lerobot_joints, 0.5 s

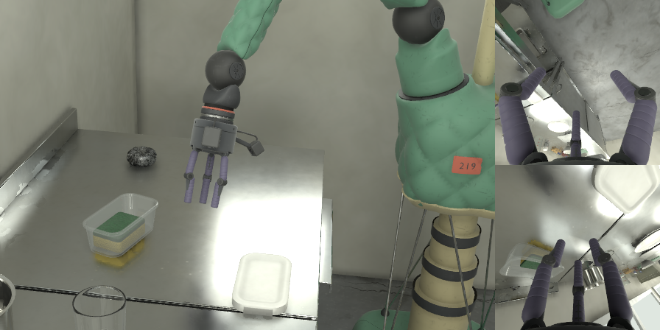R joints 45 24 23 79 1 19 -23, 519 -597 936, 41 -9 -91, 43 90 10, 44. L joints -31 29 10 88 -19 64 41, 493 -48 1142, 0 0 -100, 0 100 0, 102. Torso joints 285. Camera 1678 -404 1557, -90 -9 -42, -12 99 4
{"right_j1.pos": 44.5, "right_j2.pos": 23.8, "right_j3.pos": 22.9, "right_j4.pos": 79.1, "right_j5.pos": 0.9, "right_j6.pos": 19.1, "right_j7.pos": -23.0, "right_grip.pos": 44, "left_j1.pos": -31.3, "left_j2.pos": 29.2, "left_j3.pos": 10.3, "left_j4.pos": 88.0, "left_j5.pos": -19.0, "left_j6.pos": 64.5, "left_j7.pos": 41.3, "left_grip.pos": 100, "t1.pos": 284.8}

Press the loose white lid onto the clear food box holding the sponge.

{"right_j1.pos": 40.3, "right_j2.pos": 22.4, "right_j3.pos": 24.3, "right_j4.pos": 82.4, "right_j5.pos": -9.4, "right_j6.pos": 20.5, "right_j7.pos": -32.1, "right_grip.pos": 38, "left_j1.pos": -31.3, "left_j2.pos": 29.3, "left_j3.pos": 10.3, "left_j4.pos": 88.0, "left_j5.pos": -19.0, "left_j6.pos": 64.5, "left_j7.pos": 41.3, "left_grip.pos": 100, "t1.pos": 284.8}
